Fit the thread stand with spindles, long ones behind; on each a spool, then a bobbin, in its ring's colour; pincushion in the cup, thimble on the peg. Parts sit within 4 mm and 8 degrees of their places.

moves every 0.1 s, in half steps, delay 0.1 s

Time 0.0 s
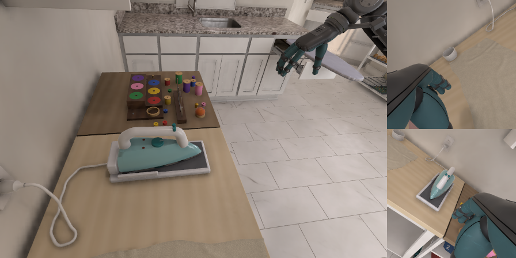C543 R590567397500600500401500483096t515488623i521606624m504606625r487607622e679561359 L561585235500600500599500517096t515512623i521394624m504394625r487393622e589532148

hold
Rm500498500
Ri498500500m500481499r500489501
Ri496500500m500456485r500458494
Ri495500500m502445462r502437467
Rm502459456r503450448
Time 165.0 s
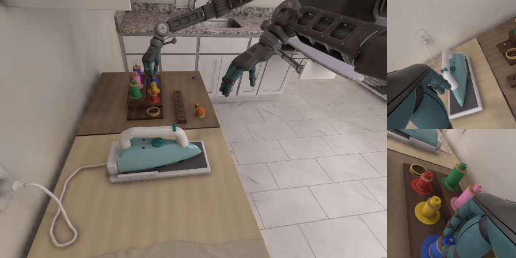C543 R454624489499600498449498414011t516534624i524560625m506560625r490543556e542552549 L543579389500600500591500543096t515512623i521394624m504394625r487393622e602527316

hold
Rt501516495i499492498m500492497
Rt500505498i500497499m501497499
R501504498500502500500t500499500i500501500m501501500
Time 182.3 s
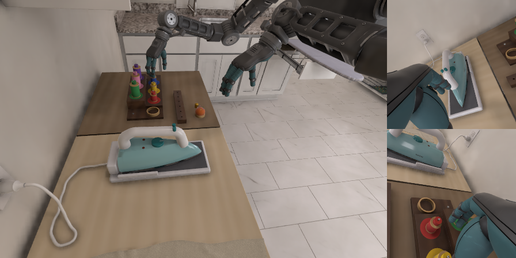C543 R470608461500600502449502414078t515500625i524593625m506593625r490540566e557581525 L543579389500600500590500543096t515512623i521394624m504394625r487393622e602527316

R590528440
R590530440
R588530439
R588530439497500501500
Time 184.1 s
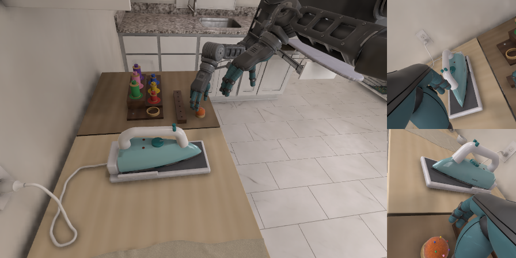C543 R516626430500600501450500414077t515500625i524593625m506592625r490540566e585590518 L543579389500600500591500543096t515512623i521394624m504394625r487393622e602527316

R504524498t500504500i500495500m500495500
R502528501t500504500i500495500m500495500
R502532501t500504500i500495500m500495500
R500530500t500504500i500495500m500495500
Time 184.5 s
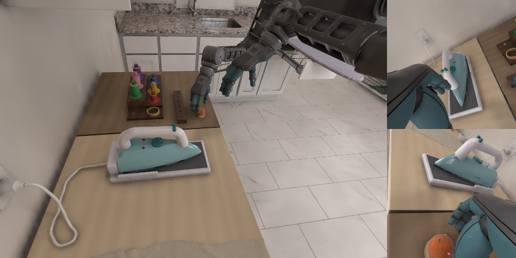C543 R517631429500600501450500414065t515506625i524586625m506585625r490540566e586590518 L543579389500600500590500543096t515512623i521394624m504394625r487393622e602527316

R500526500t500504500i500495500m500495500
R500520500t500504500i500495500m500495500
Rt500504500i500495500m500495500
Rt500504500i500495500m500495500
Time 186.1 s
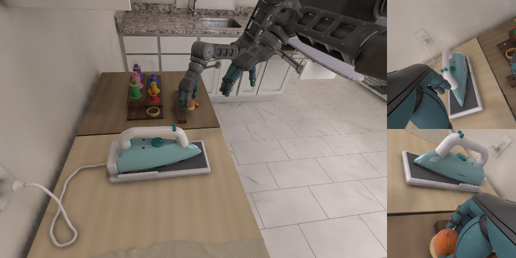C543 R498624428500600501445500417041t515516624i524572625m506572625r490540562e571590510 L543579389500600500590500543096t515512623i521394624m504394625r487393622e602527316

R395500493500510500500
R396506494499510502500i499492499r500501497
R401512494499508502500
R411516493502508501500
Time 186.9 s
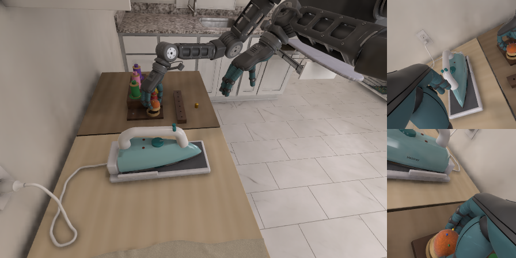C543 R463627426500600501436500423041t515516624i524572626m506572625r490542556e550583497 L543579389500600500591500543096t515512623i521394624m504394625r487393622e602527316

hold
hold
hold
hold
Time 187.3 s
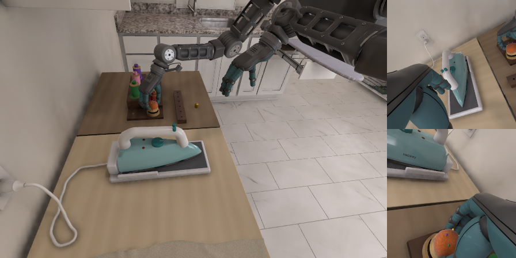C543 R462628426499600501436500423041t515516624i524572626m506572625r489543555e550583497 L543579389500600500591500543096t515512623i521394624m504394625r487393622e602527316

hold
hold
hold
R500502500
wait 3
R500502500501500498500
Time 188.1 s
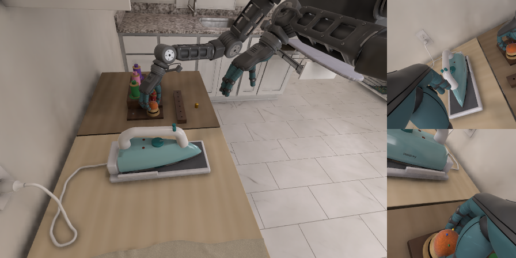C543 R462628426499600501436500423041t515516624i524572626m506572625r489543555e550583497 L543579389500600500590500543096t515512623i521394624m504394625r487393622e602527316

R498504499
R498504499503500499500
R498504499
R500506500
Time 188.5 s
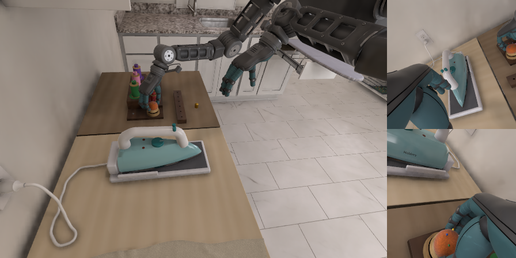C543 R462629426500600502436502423041t515516624i524572626m506572625r489543555e550583496 L543579389500600500590500543096t515512623i521394624m504394625r487393622e602527316

R500508500
R501510498
R501512498
R500512500
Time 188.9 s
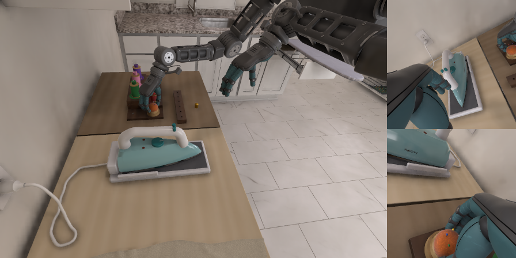C543 R462631426500600502436502423041t515516624i524572626m506572625r489543555e550583496 L543579389500600500590500543096t515512623i521394624m504394625r487393622e602527316

R500512500
R500508500
hold
hold
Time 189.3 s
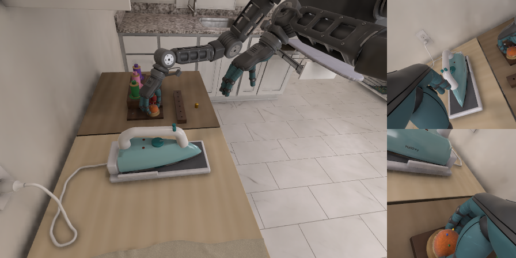C543 R462633426500600502436502423041t515516624i524572626m506572625r489543555e550583495 L543579389500600500591500543096t515512623i521394624m504394625r487393622e602527316

Rt501508499i500496499m500497499
R500500500500502500500t500499500i500499500m500499500
Rt500498500i500502500m500502500
R500498500500500500500t500496500i500504500m500504500
R500486500t500493500i500512500m500511500r500499503
R500470500t500494500i500510500r501498506
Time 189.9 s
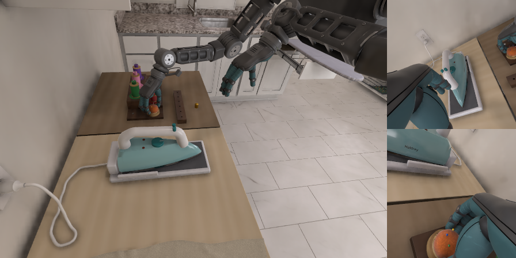C543 R462632426500600502435502424051t515511625i524577626m506577625r489542556e550583496 L543579389500600500591500543096t515512623i521394624m504394625r487393622e602527316

R500452500t500499500m500506500r501498508
R505440503i500501500
R523448512r500500504
R548466522
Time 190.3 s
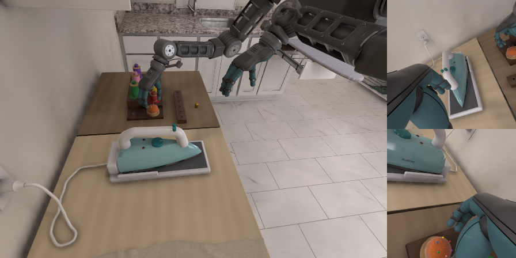C543 R464621427500600502435501424058t515510625i524583626m506583625r490540564e550583498 L543579389500600500591500543096t515512623i521394624m504394625r487393622e602527316

R576488532t500501500r500500502
R592502537e574530552
R598512538e585526553
R598518538498500499500
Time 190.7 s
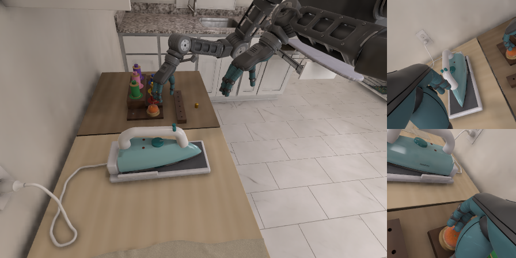C543 R482620434500600502436501424058t515510625i524583626m506583625r490540566e565588508 L543579389500600500591500543096t515512623i521394624m504394625r487393622e602527316

R597524537
R594530538500500500500
R592532534
R584532532500500500500
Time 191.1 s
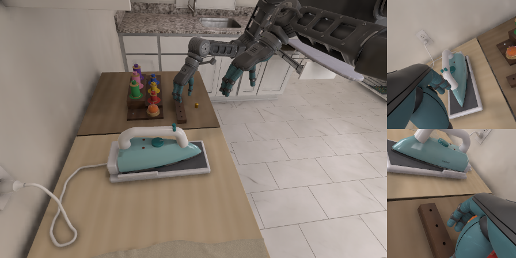C543 R502626441499600501436500423058t515510625i524583626m506583625r490540566e583590520 L543579389500600500591500543096t515512623i521394624m504394625r487393622e602527316

R563528524
R539522517
R521514508
R511510504
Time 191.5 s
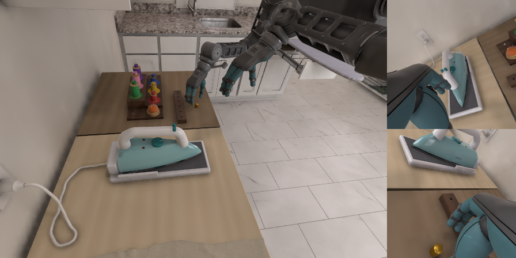C543 R512631445499600501436500423058t515510625i524583626m506583625r490540566e592588526 L543579389500600500590500543096t515512623i521394624m504394625r487393622e602527316

hold
hold
hold
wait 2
R501504498t500512500i500489500m500488500
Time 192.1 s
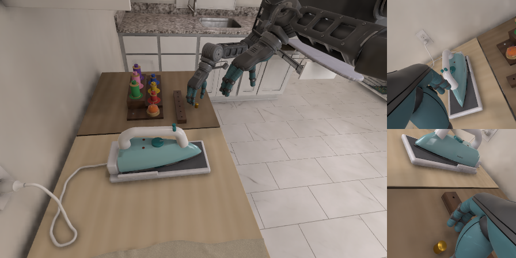C543 R513631445499600501436500423058t515510625i524583626m506583625r490540566e593588526 L543579389500600500591500543096t515512623i521394624m504394625r487393622e602527316

R501508498i500488500
R501512498t500511500i500488500m500488500
R500514500t500510500i500486500m500488500
R500516500t500510500i500491500m500489500
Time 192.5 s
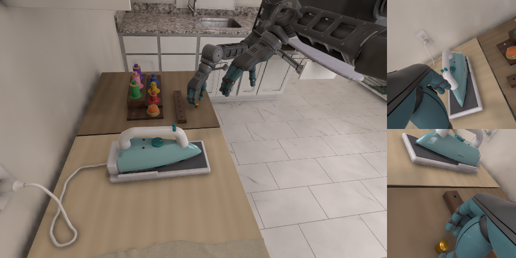C543 R513634445499600501436500423029t515524625i524568626m506568625r490540566e593588526 L543579389500600500591500543096t515512623i521394624m504394625r487393622e602527316

R500518500t500510500i499492499m500495500
R501518498t500505500m500496500
R500516500t500501500m500499500
R502512501t500504498i500496499m500496499r500500499
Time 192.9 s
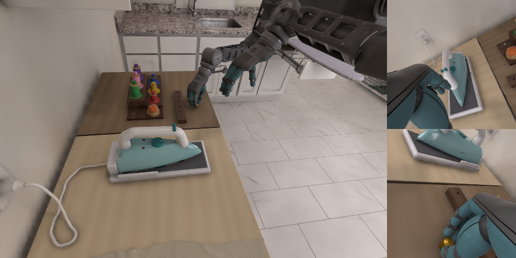C543 R513637445499600501436500423014t515532625i523560625m506561625r490540566e593588525 L543579389500600500591500543096t515512623i521394624m504394625r487393622e602527316

R500508500t501509497i500495499m500495498r500500497
R500506500i499494499
Rr500500497
Rr500500497
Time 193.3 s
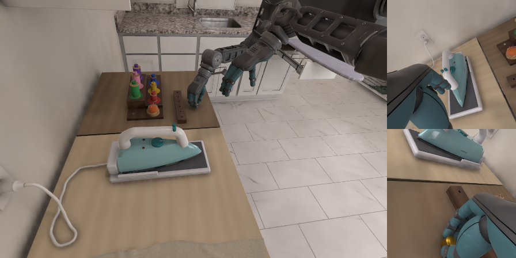C543 R513638445499600501436500423010t515533624i523558625m507559625r490541563e593588525 L543579389500600500591500543096t515512623i521394624m504394625r487393622e602527316

Rt500506498i500496499
Ri500497499r500500497
Rt500504499m500498500
Rr500501498
R499500502
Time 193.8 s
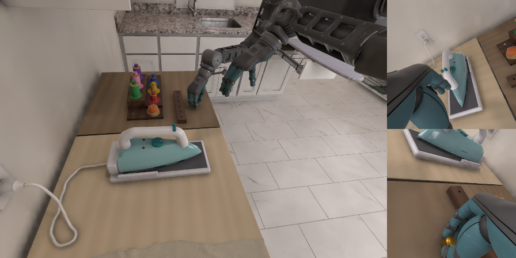C543 R513638445499600501436500423011t515533624i524558625m507559625r490541559e593588525 L543579389500600500590500543096t515512623i521394624m504394625r487393622e602527316

R496490507t500504499i499498499
R487476513t501503499
R467462532m500499499r500500501e482494515
R448454551
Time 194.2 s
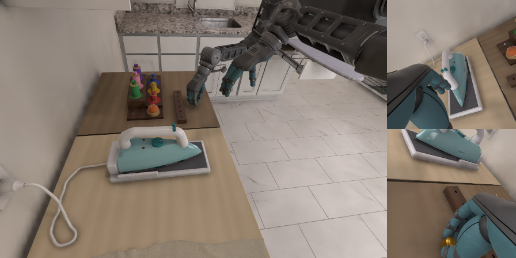C543 R510634448499600501436500423012t515532624i523558625m507559625r490542558e591588527 L543579389500600500591500543096t515512623i521394624m504394625r487393622e602527316

R436458564t500505499m500498499
R427464571t500507499i500497499
R426470572t501508498i499496499m499497499r500501499
R426472572m499496499r500501498
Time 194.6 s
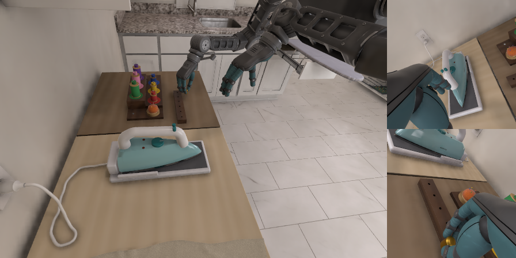C543 R495626462500600501436500423011t515533624i524558625m507559625r490542559e582584535 L543579389500600500591500543096t515512623i521394624m504394625r487393622e602527316

R425478574t501505499i499496499
R422480575t500504499m500497499e458482519
R423484573t500503499i500497499m500498499
R426488572t500502499m500499499r500499502
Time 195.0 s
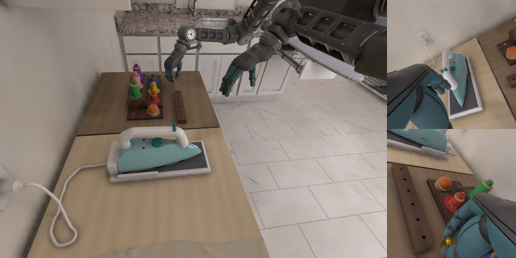C543 R479621478500600501436500423011t515532624i524558625m506558625r490542557e572579539 L543579389500600500590500543096t515512623i521394624m504394625r487393622e602527316

R424492576i500498500r500499503
R424494576t500502500r500499503
R423500573t500505499i499498499
R424508571
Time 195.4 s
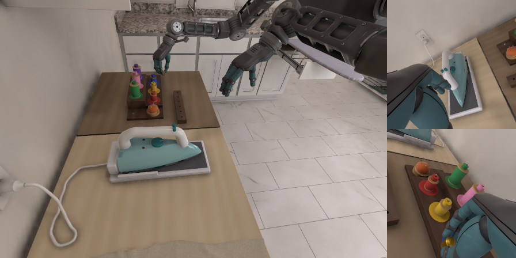C543 R463620494500600501436501424012t515532624i524558625m506558625r490541560e562574541 L543579389500600500591500543096t515512623i521394624m504394625r487393622e602527316

R429518567t500504499
R439528559
R460532539t501505499i500497500
R479530520m500498500
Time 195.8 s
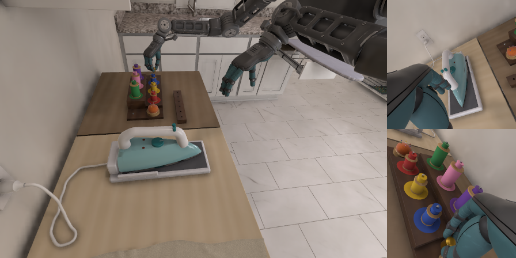C543 R451625507500600501435501424011t515532624i523558625m506559625r490541561e552571538 L543579389500600500590500543096t515512623i521394624m504394625r487393622e602527316

R491522507i500496499r500500499
R496514502t500503500i499497499
Ri499498499
R500502500t500502499m500499499r500500501
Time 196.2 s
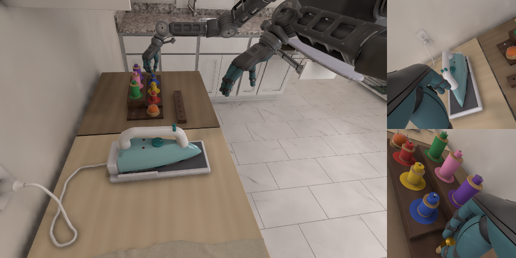C543 R449628508500600501435501424011t515532625i523558625m506558625r490541560e551571537 L543579389500600500591500543096t515512623i521394624m504394625r487393622e602527316

Rt500502499r500500502
Ri500499500r500500503
hold
Rr500499502
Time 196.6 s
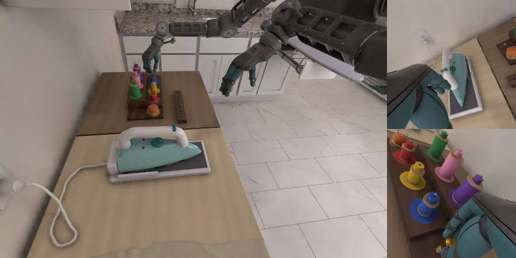C543 R449628508500600502435501424012t515531624i524558626m506558625r490541562e551571537 L543579389500600500591500543096t515512623i521394624m504394625r487393622e602527316

hold
hold
R500504500497500493500t500501500r500500501
R497506501496500488500m500500501
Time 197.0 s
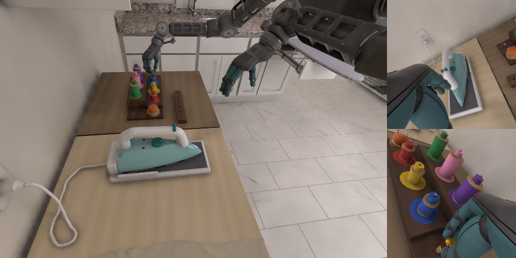C543 R449629508501600501435501424012t515531624i524558626m506559625r490540564e551571536 L543579389500600500590500543096t515512623i521394624m504394625r487393622e602527316

R497504501496500491500
R500504500
R503508499m500499499
R500508500
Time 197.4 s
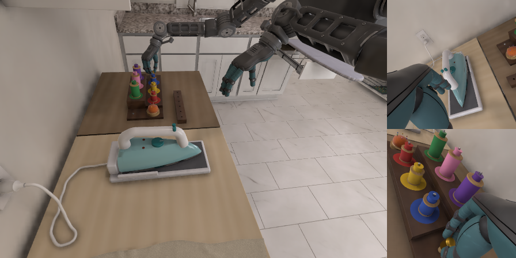C543 R449630508505600499435503424013t515531625i524558626m506559626r490540564e549571535 L543579389500600500591500543096t515512623i521394624m504394625r487393622e602527316

R498512499r500500501
R500518500
R501520498
R500518500
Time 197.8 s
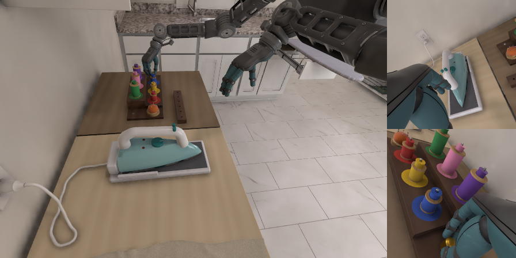C543 R449633508505600499435503424013t515531625i524558626m506559625r490540565e548571534 L543579389500600500590500543096t515512623i521394624m504394625r487393622e602527316

R500512500
hold
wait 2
Rt500501500i500500499
R499500502t500501500i500500501
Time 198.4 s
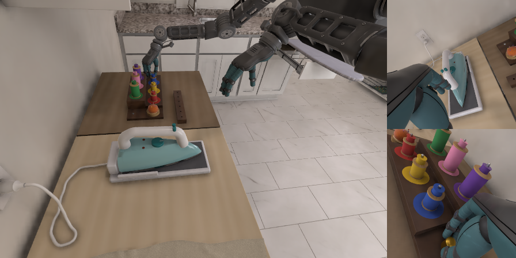C543 R449635508505600499435503424013t515531625i524558625m506558625r490540565e548571533 L543579389500600500591500543096t515512623i521394624m504394625r487393622e602527316

Rt500498500i500502500m500502500
R500496500t500495500i500504500m500505500
R500480500t500489499i500512499m500512500
R500458500t500480500i500523500m500522500
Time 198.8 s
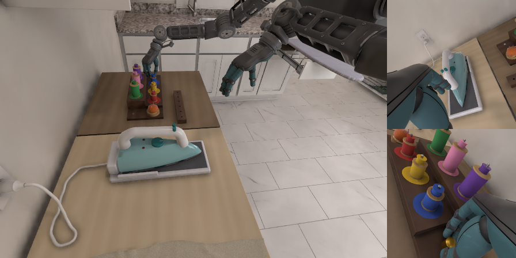C543 R449633508505600499435503424023t515526625i524563625m506564625r490540565e548571534 L543579389500600500591500543096t515512623i521394624m504394625r487393622e602527316

R499432502t500482500i500522500m500521500r500500501
R499418502
R502410501
R504410500t500499500
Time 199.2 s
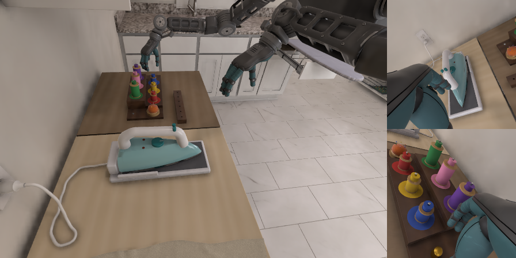C543 R449617508505600499435503424061t515508625i524585626m506585625r490540566e549568539 L543579389500600500591500543096t515512623i521394624m504394625r487393622e602527316

R516412500
R531416500
R555428498
R572442497e551504535
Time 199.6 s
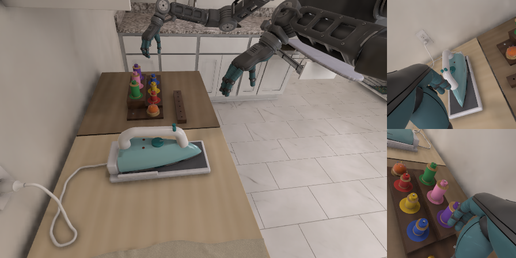C543 R456599507505600499435502424062t515508625i524585625m506585625r490540566e553565546 L543579389500600500591500543096t515512623i521394624m504394625r487393622e602527316

R586462496
R589474495
R575484496
R552490499
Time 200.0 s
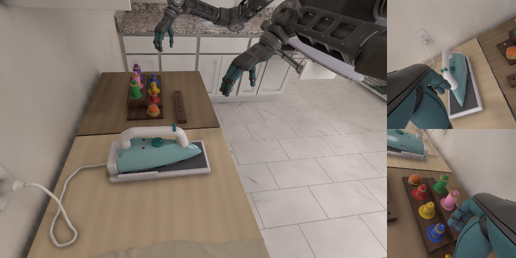C543 R473593506505600499435502424062t515508625i524585625m506585625r490540566e567568552 L543579389500600500591500543096t515512623i521394624m504394625r487393622e602527316

R526494499
hold
hold
hold
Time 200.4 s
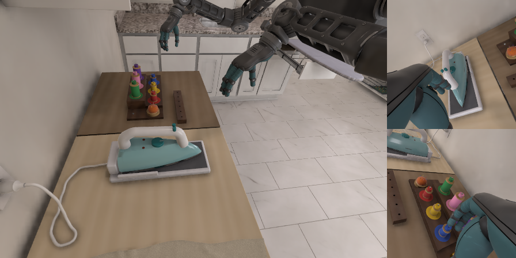C543 R477592506505600499435502424062t515508625i524585625m506585625r490540566e570568553 L543579389500600500590500543096t515512623i521394624m504394625r487393622e602527316

hold
hold
hold
hold
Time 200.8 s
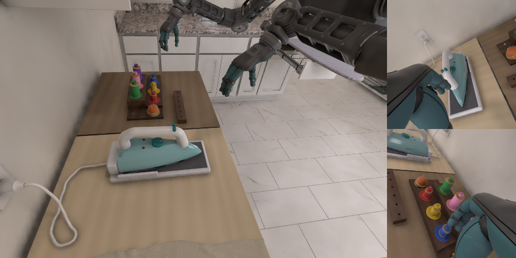C543 R477592506505600499436502424062t515508625i524585625m506585625r490540566e570568553 L543579389500600500590500543096t515512623i521394624m504394625r487393622e602527316

hold
hold
hold
hold
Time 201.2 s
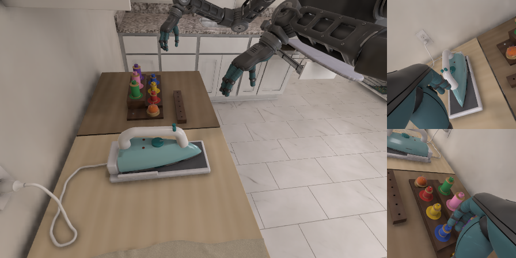C543 R477592506505600499436502424062t515508625i524585625m506585625r490540566e570568553 L543579389500600500591500543096t515512623i521394624m504394625r487393622e602527316

done
